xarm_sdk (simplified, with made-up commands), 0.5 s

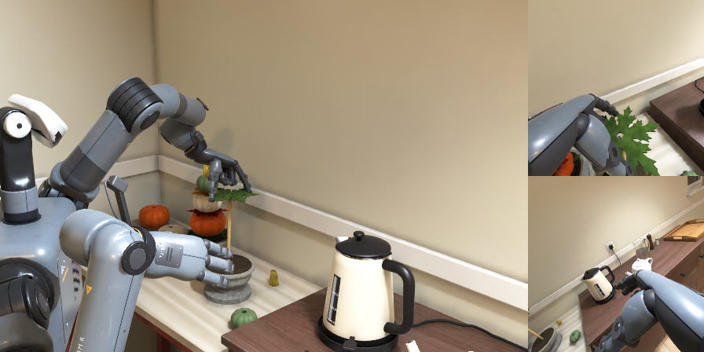R 359 -201 403, 12 84 -53, 97 -20 -10, 96, tips 17 -13 122, 29 106 123, 6 107 125, -18 107 121. L 472 437 294, 21 -36 -91, -85 -52 1, 66, tips 16 11 122, 28 -98 125, 6 -45 64, -14 -43 56. Base. Camera 355 -1151 833, 12 95 -29, 99 -13 1
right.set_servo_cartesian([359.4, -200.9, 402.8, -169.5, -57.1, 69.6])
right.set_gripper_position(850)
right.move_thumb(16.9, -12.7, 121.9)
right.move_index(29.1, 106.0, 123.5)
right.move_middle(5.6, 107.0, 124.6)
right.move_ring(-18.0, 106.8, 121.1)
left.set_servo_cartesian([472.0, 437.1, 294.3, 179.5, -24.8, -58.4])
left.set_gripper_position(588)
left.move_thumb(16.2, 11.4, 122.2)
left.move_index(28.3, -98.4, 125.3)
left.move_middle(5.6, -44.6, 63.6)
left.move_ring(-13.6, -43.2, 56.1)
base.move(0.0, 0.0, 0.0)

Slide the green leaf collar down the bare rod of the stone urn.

right.set_servo_cartesian([360.2, -201.5, 402.4, -169.4, -57.2, 69.5])
right.move_thumb(16.8, -12.7, 121.9)
left.set_servo_cartesian([476.1, 436.5, 299.7, 179.6, -25.0, -58.6])
left.set_gripper_position(456)
left.move_thumb(18.2, -0.5, 125.6)
left.move_index(27.3, -89.6, 126.9)
left.move_middle(5.6, -44.6, 63.5)
left.move_ring(-13.5, -43.3, 56.0)
base.move(0.1, 0.0, -0.1)
